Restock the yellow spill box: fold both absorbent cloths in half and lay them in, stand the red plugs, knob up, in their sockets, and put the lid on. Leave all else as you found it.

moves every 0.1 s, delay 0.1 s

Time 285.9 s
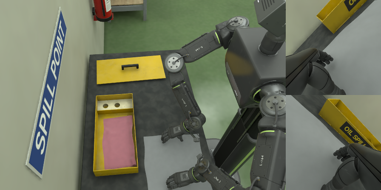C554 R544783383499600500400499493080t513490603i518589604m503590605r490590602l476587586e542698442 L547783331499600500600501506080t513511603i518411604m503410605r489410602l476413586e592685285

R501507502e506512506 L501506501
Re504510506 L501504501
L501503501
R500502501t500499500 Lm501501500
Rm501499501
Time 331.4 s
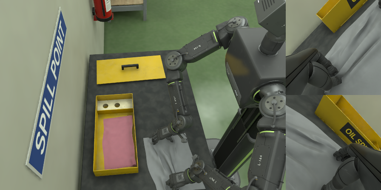C554 R531785382505600501400505492080t512489603i517588605m503584606r489590602l477588586e545706452 L543785330499600500600501509007t513473604i517461604m503446604r489459603l476457591e591688286

R496501500m501506500
R496501500m500508500
R496501500i500503499m500509499
R495501501m500510499
R495501501m500510499
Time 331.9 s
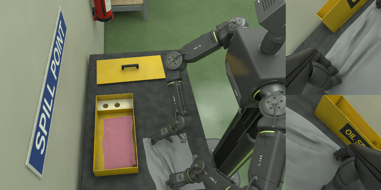C554 R530785382505600500400505491080t512489603i518589604m504585606r489590602l477588586e545706452 L543785330499600500600501509007t513473604i517461604m503446604r489459603l476457591e591688286

R495501501m500508499
R496501501
R496501501m499506498
R496501501
R496501501i499501500
